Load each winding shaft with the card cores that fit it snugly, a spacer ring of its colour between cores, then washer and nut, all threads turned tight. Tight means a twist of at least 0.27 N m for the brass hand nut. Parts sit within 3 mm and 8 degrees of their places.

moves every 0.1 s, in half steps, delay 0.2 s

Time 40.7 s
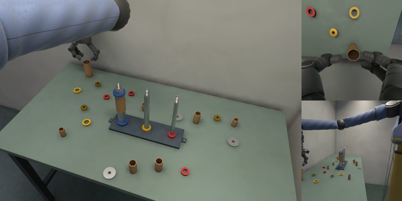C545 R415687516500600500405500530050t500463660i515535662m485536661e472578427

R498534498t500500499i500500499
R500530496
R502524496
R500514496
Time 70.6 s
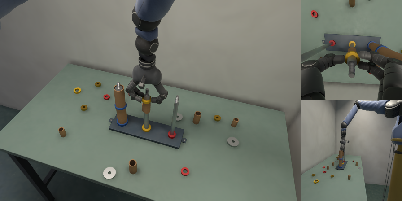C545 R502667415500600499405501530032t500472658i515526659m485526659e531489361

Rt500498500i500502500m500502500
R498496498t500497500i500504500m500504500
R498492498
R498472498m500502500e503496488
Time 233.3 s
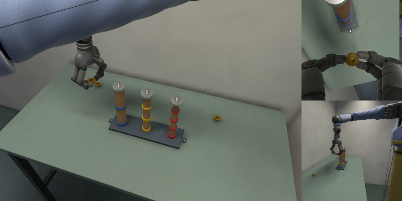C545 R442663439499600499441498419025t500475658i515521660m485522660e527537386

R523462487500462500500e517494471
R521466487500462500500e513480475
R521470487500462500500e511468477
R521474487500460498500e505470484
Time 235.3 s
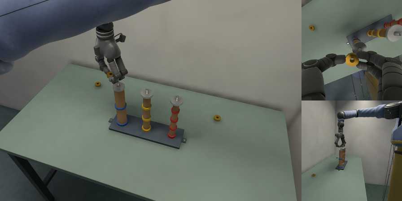C545 R466646428500600498571499430025t500475658i515521660m485522660e538517362

R523502487502468500500
R523502487502476500500e505494480
R516500489500488500500e505500486
R506498494500496500500
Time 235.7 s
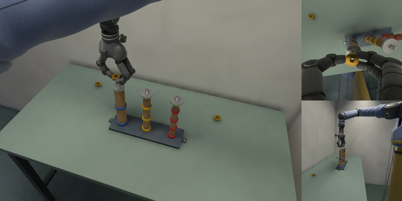C545 R471648426501600499587499450025t500475658i515521660m485522660e539513358

hold
hold
hold
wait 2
R496498498
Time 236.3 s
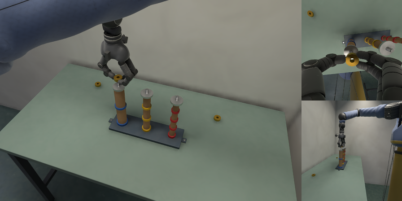C545 R473648425501600499588499453025t500475658i515521660m485522660e540513355

hold
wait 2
R498504500
R496512500498500500500
R496518500
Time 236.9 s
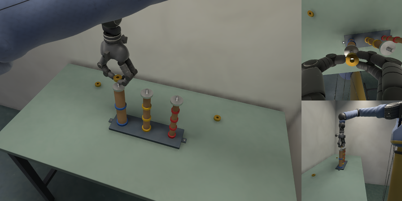C545 R472648425501600499588499453025t500475658i515521660m485522660e540513356

R498518500
R500520498
R500520496
R498512498
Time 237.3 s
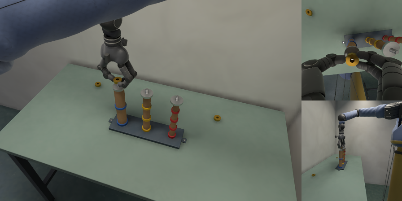C545 R472651425501600498588499453025t500475658i515521659m485522660e539514358

R498502498
hold
hold
R500498496502514500500i500496499m500493497
R500498496504534502500t500506498m500492497e506510490
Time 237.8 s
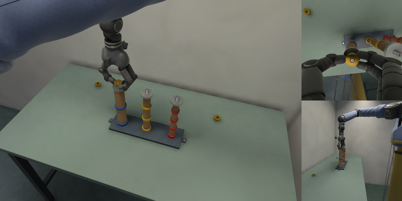C545 R472655425501600498588499453025t500475658i515521660m485522660e539515360

R500498496502564502500t500507497
R500498496500588502500i500496499
R500498496500600500500e502516500
R498498496500602500500
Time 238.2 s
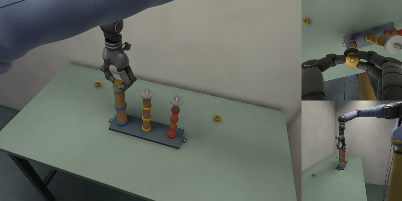C545 R472655425500600500575500434025t500475658i515521660m485522660e540516358

R498498496500604500500
R498498496500604500500e502514500
R498498496500602500500
R498498496500602500500e504516498
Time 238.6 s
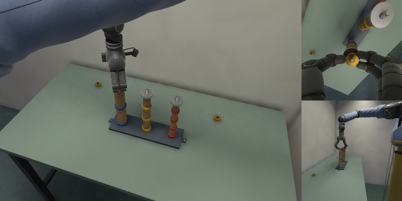C545 R472655425499600499512500401024t500475658i515520660m485522660e540517357

R498498496500604500500
R498498496500604500500e502514500
R496498498500602500500
R496498498500602500500e500518504
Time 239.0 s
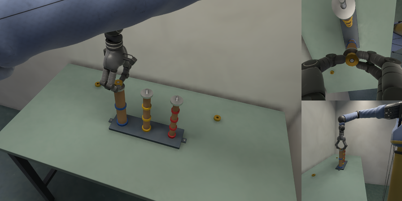C545 R472655425499600500443499418024t500474658i515520660m485522660e541520356

R496498498500602500500
R496498498500602500500e504516498
R498498498500604500500
R498498498500604500500e502516500
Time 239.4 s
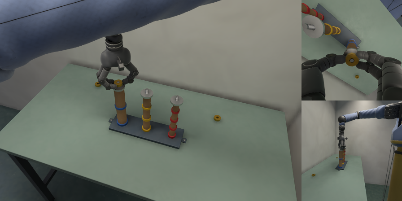C545 R472655425499600500403499477024t500474658i515520660m485522660e542522355

R498498498500602500500
R498498498500602500500e502512500
R498498498500602500500
R498498500500602500500e502516500
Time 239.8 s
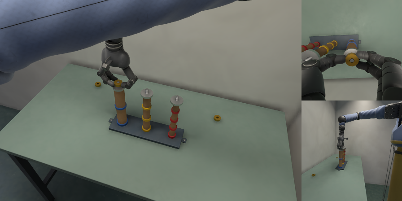C545 R472655425499600500412500548024t500474658i515520660m485522660e542524354

R498498498500602500500
R498498498500602500500e502516500
R498500498500602500500
R498500498500602500500e502514500
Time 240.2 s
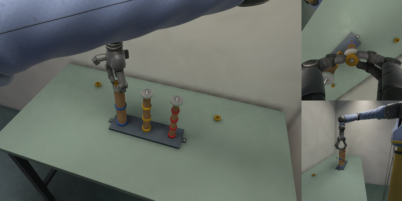C545 R472655425500600500467500594024t500474658i515520660m485522660e543527354

R498498498500598500500
R498498498500568500500
R500498498500530500500
hold
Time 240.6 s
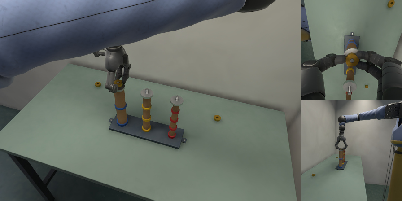C545 R472655425500600500538500593024t500475658i515520660m485522660e543529354

hold
R498496498500498500500t500504498i500498499m500496498
R498496498498496500500t500501500i500499500m500499500
R498496498498494500500t500499500i500501500m500501500
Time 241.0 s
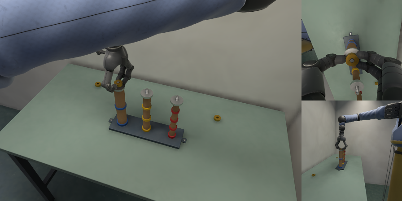C545 R472655425500600500550500587024t500474658i515520660m485522660e543529354

R498496498500490500500t500497500i500502500m500502500
R498496498502482500500t500497500i500504500m500504500e500504500
R500496498500470500500t500496500i500504500m500504500
R500496498500444500500
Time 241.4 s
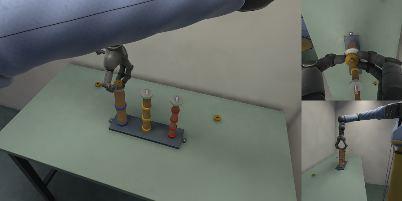C545 R472655425500600499546501589028t500472659i515522660m485523660e543529354

R498498498500418500500t500499500i500504500m500502500e498496504
R498498498500404500500t500501500
R498498498500402500500e496494506
R500498498500402500500m500501500
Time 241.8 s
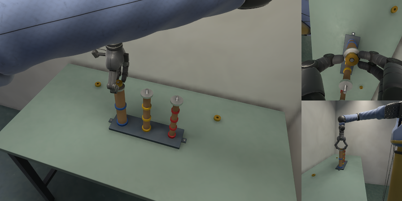C545 R472654425500600499510501600035t500469659i515526660m485527660e543528354

R498496498500402500500e498494502
R498496498500402500500
R498496498500402500500e496494506
R500496498500402500500
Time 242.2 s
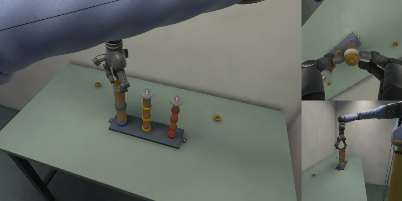C545 R472655425500600499443500582035t500470659i515528660m485528660e543526355

R500498498500402500500e498494504
R498498498500402500500
R498498500500402500500
R498498498500404500500e496492506
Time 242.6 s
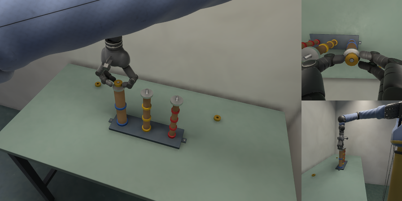C545 R472654425500600499403500525036t500470659i515528660m485528660e542524355

R498498498500402500500
R498496498502402500500e496496504
R500496498500402500500
R500496498500402500500e498494502
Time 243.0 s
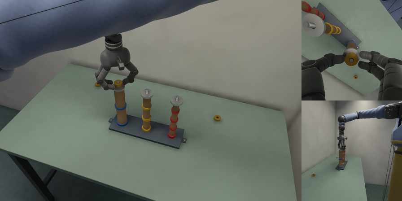C545 R472655425500600499410499457036t500470659i515528660m485528660e541522356

R498498498500402500500
R498498498500402500500
R498496498500402500500e496494506
R498496498500402500500
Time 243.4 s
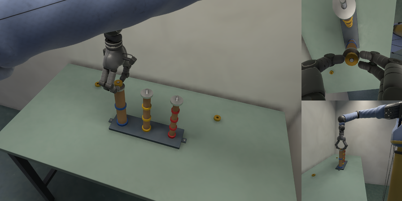C545 R472655425500600499460499408036t500470659i515528660m485528660e541520357

R498498498500402500500
R500498498500402500500e496490504
R498498498500402502500
R498496498500404502500e498496502
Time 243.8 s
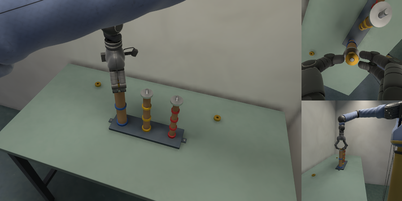C545 R472654425500600499529499404036t500470659i515528660m485528660e540517358

R500496498500404500500
R500496498502402500500e494494506
R498498498500402500500
R498498498500402500500e496490504
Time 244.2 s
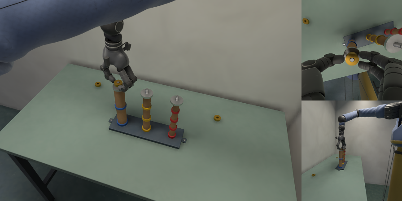C545 R472654425500600499584500445036t500470659i515528660m485528660e539515358

R500498498500402500500
R500496498500402500500e496492504
R498496498500404500500
R498498498500434500500
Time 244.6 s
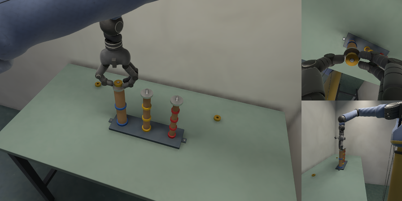C545 R472655425500600499599500513036t500470659i515528660m485528660e538513359

R500498498500472500500
hold
hold
Rt500503500i500497500m500497500
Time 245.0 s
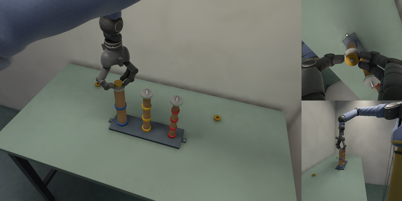C545 R472655425500600499582501557036t500470659i515528660m485528660e537511360

R500498496502504500500t500505500i500495500m500495500
R498498496502508500500t500505500i500495500m500495500
R500498498500510500500t500499500i500495500m500495500
R500498500500516500500i500495500m500495500e502510502
R500498500500526500500i500500499m500495500
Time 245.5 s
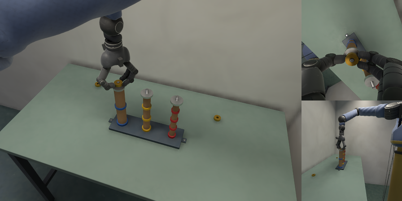C545 R472655425500600500584500554029t500473659i515524660m485524660e538511359

R498498498500552500500i500501500m500495500
R498498496500580500500t500503499i500498499m500499499e504516500
R498498496500596500500t500506498i500495499m500498498
R498498498500598500500t500509497i500493498m500495497
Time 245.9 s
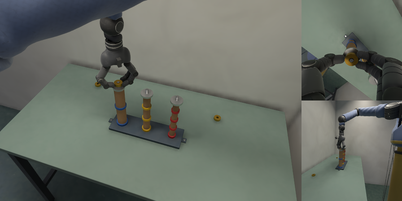C545 R472655425500600499593500535028t500471659i515522660m485520661e538512359

R498498498500598500500m500494497e504516500
R498496498500598500500t500508497i500493498m500493497
R498496498500600500500
R498498498500600500500e504512498
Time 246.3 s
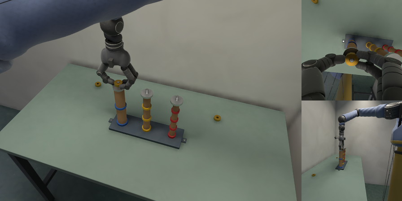C545 R472655425500600499595500468025t500473658i515521660m485520660e539514358

R498498498500598500500
R498496498500598500500e504516498
R500498498500598500500
R498498498500598500500e504512498
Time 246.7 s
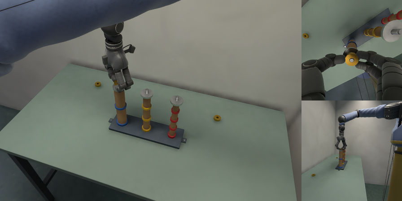C545 R472655425499600499551500414025t500473659i515521660m485520660e540517357

R498498498500600500500
R498498498500600500500e504516500
R500498498500598500500
R500498498500598500500e504516498
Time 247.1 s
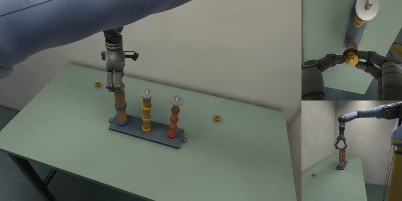C545 R472655425500600499482499402025t500473659i515521660m485520660e541519357

R498498496500598500500
R498498496500598500500e502512498
R498498498500598500500
R498498498500598500500e504516498
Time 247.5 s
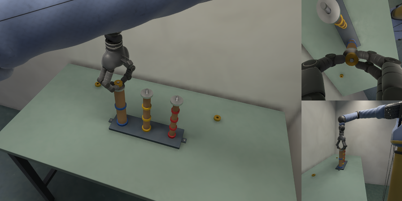C545 R472655425500600500422499437025t500473659i515521660m485520660e541521356

R498498496500598500500
R500498496500598500500e502514500
R498498496500598500500
R498498498500598500500e502514500
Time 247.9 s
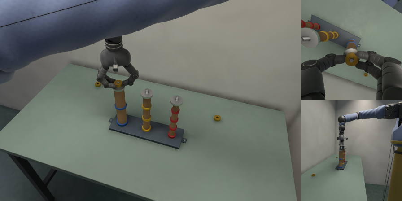C545 R472655425499600500400499502025t500473659i515521660m485520660e542523355

R498498496500600500500
R498498496500600500500e504514496
R498498496500598500500
R498498496500598500500e500514502
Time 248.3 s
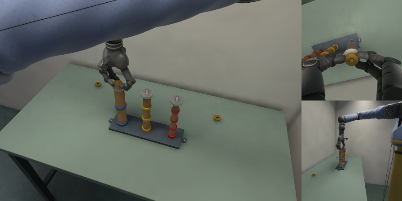C545 R472655425499600499426500567025t500473659i515521660m485520660e543526355

R498498496500598498500
R498498496500598500500e502512498
R498498496500598500500
R498498496500596500500e504514496
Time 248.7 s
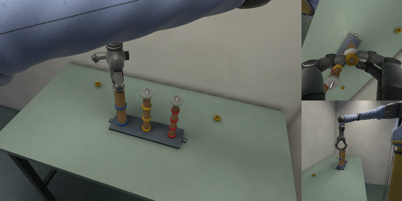C545 R472655425500600499487501599025t500473659i515521660m485520660e543528354

R498498496500566500500i500493496m500494498
R498498498500530500500
hold
hold
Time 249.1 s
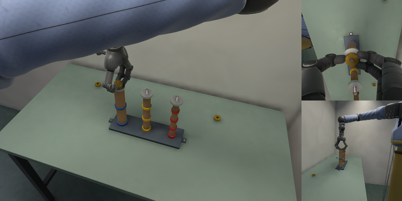C545 R472655425499600499547501588025t500473659i515521660m485520660e544530353

R498496498500496498500t500506497i500494497m500495498
R498496498500494498500t500503499i500497499m500498499
R496496498500492500500t500499500i500501500m500501500
R496496498500490500500t500498500i500502500m500502500
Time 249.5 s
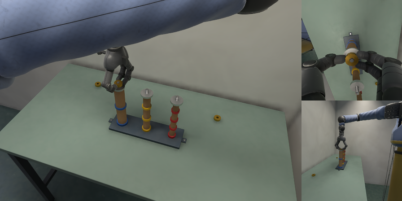C545 R472655425500600499550501587025t500473659i515521660m485520660e543530354

R498498498500484500500t500497500i500503500m500503500
R498498498500472500500t500496500i500503500m500504500
R498496498500442500500i500505500m500507500e502498498
R498496498500414500500t500499500
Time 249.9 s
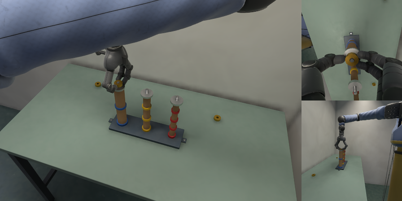C545 R472655425500600499543501590029t500471659i515523660m485522660e543529354

R500498498500400500500t500501500m500503500e498494504
R500498498500398500500i500501500
R498498498500398500500e498492504
R498498498500398500500t500501500
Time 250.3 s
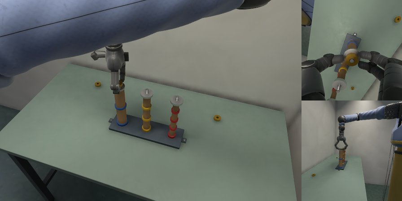C545 R472655425500600499490501600037t500469659i515528660m485528660e543528354

R498496500500398500500e498494504
R500496498500398500500
R498498498500398500500e498492504
R498498498500398500500
